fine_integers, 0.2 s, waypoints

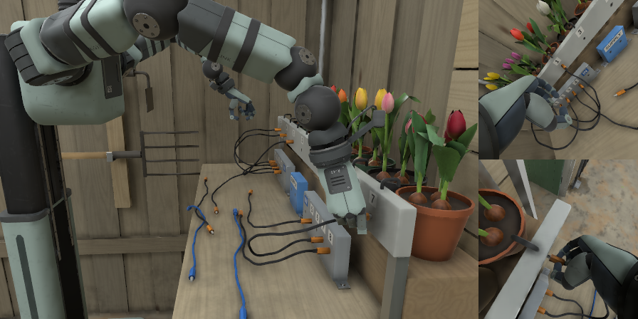R 634 -396 957, 44 45 -78, -9 -84 -54, 0, tips 10 33 89, 15 51 91, 5 37 52, -8 37 47. L 480 239 1033, 0 0 -100, -100 -1 0, 12, tips 14 -22 90, 14 -57 91, 6 -37 63, -8 -34 55. Base. Camera 405 -891 1198, 5 96 -26, 100 -6 -1
63356,-39556,95727,-25298,2882,-5527,0,1019,3307,8880,1513,5071,9072,543,3749,5243,-842,3685,4660,47962,23899,103273,-22249,22122,-21,1206,1391,-2226,9027,1423,-5717,9135,556,-3669,6268,-830,-3353,5513,0,0,0

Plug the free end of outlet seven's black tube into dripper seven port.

63399,-39567,95529,-25278,2817,-5553,0,1169,3954,8531,1664,4316,8671,541,3747,5252,-841,3755,4586,48059,23942,103212,-22262,22132,-29,1218,1382,-2238,9031,1446,-5770,9125,557,-3672,6281,-832,-3378,5498,5,1,3
